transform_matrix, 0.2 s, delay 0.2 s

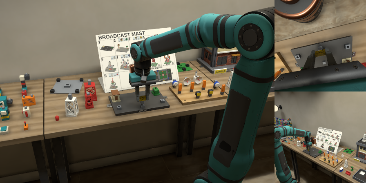R 479 186 68, 0 0 -100, -7 100 0, 33. Camera -605 434 707, 86 -18 -48, -20 -98 0
matrix: -0.998 -0.067 -0.003 0.479 -0.067 0.998 -0.003 0.186 0.003 -0.003 -1.000 0.068; gripper: 0.033

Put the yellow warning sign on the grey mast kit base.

matrix: -0.998 -0.067 -0.003 0.478 -0.067 0.998 -0.003 0.186 0.003 -0.003 -1.000 0.059; gripper: 0.022
